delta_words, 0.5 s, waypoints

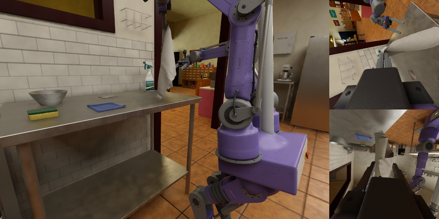R 90 -8 1118, -42 31 -85, 90 0 -44, 50. L -4 -247 963, 9 54 84, 1 84 -55, 2. Camera 1102, 0 25 97, 100 -2 0

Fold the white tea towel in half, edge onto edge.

R right 0 tipaway 0 L right 0 tipaway 0 close 2
